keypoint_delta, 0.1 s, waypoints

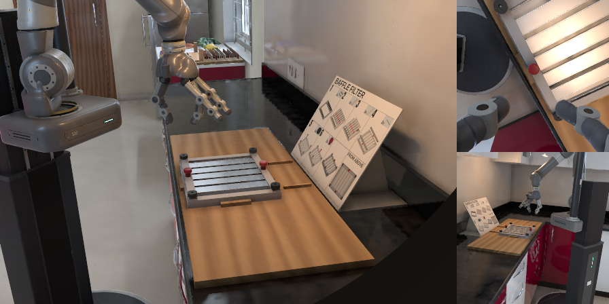R -140 363 1229, 3 100 -2, 94 -4 -34, 49, tips 0 -37 175, 30 125 157, 0 35 178, -30 124 157. Base. Camera 586, -1 36 93, 100 3 0

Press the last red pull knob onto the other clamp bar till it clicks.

done
